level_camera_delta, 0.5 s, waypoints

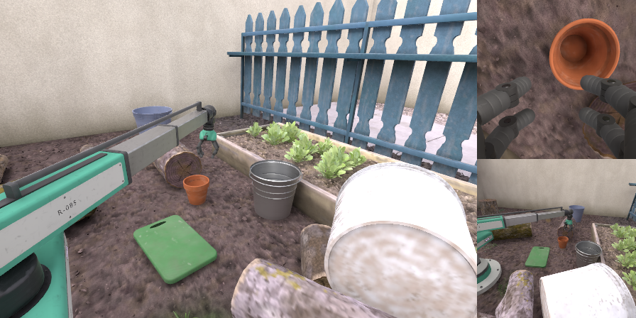R -170 542 1378, -6 100 0, -100 -6 7, 47, tips 18 -31 147, 18 31 147, -18 31 147, -18 -31 147. Camera 849, 0 38 92, 100 -1 0

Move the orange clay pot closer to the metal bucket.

R500632501500500501501t500500500i500500500m500500500r500500500
